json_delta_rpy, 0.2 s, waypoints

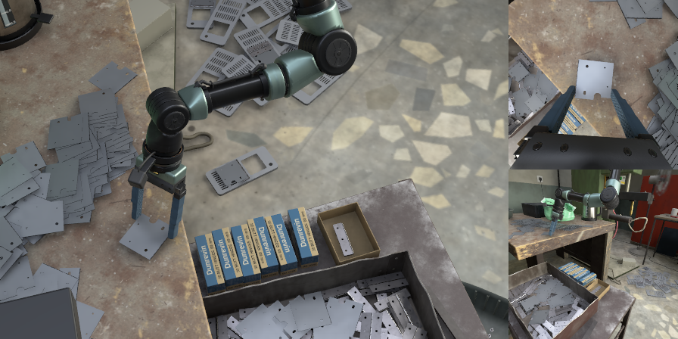R 448 -9 762, 33 0 -94, -2 -100 0, 69. Camera 1046 576 2056, -49 -31 -81, -51 86 -2

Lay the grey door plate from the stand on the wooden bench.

{"arm": {"position": {"x": 0.0, "y": 0.1, "z": -2.0}, "grip": 0.74}}
